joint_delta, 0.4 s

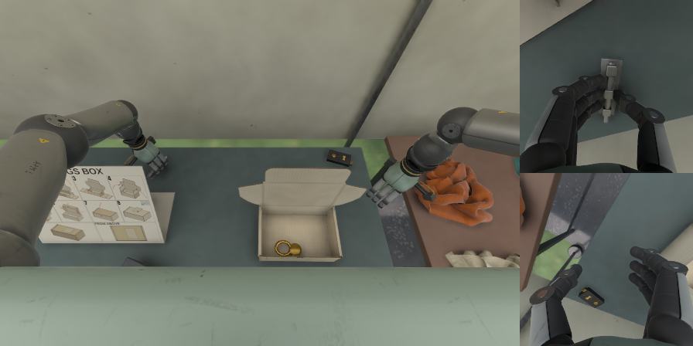R joints 85 66 -117 101 -59 -7 -4, 441 -405 932, 0 2 -100, -61 79 2, 72, tips 0 -47 145, 23 43 147, 0 43 147, -23 43 147. L joints 69 26 -126 31 -47 27 -7, 604 416 819, -2 -2 -100, 47 88 -3, 14, tips 0 19 146, 23 -12 148, 0 -12 148, -23 -13 147. Torso joints 903. Base. Head 0 60. Camera 120 -2 1613, 50 0 -87, 0 -100 0

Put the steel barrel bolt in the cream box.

R502343503253501600307502t500500500i500502500m500502500r500501500 L505509506518497488500487t500487495i500508496m500508496r500507497 T499 B500500500
